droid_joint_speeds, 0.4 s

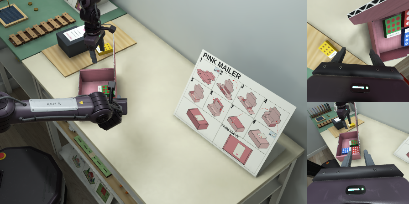R joints 68 47 -86 66 -49 47 30, 573 -154 1008, 2 87 -50, 100 -4 -3, 36. L joints 73 45 -97 86 -67 -12 108, 506 229 898, 6 -2 -100, -38 -93 0, 75. Torso joints 846. Base. Camera 649 -1207 2090, 5 69 -73, 100 -7 0

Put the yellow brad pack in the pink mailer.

[0.00, 0.00, 0.00, -0.01, 0.00, 0.00, 0.00, 0.67, 0.10, 0.16, -0.19, -0.14, 0.16, 0.23, -0.96, 0.24, 0.002, 0.000, 0.000, 0.000]
